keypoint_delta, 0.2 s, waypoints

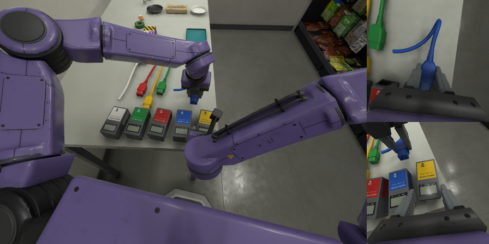R 72 479 242, 13 74 66, 98 0 -20, 63. L 47 469 412, 4 97 25, 99 0 -15, 33. Camera 540, 0 86 51, 100 0 0

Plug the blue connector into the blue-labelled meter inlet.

R464473493484498501497499507 L464521501489500502508500495
